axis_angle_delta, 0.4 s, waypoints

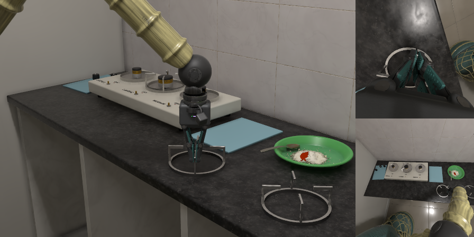R 478 -794 63, 0 1 -100, -60 80 1, 5. Base. Camera -443 -1576 597, 69 64 -34, 67 -74 -2

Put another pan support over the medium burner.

position: 0.1 0.0 1.0; rotation: -0.64 -0.75 -0.18 0.1; gripper: 0.0
base: 0.0 0.0 0.0
